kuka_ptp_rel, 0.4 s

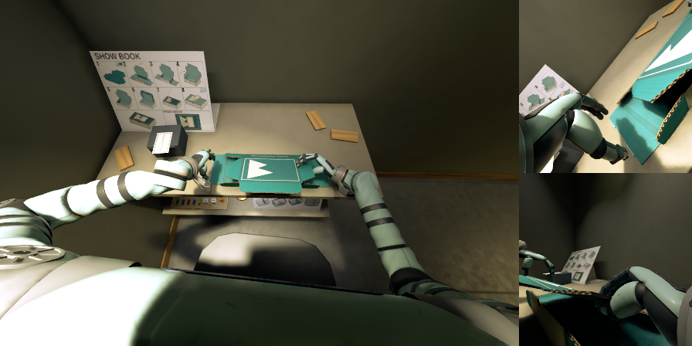R joints 9 22 -11 88 123 -60 -24, 432 -103 63, -7 88 -48, 82 32 47, 4, tips 12 34 103, 18 45 103, 4 56 105. L joints 22 62 -47 133 33 -82 93, 394 216 78, 14 -1 -99, -99 8 -14, 60, tips 13 -3 105, 17 -76 106, 3 -76 105. Torso joints 274. Base. Head 6 56. Camera 107 7 603, 47 5 -88, 10 -100 -1

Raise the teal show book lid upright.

R: PTP_REL {A1 -0.19, A2 -0.24, A3 0.14, A4 -0.09, A5 0.25, A6 -0.14, A7 -0.61}
R: GRIP(0.0)
L: GRIP(60.1)
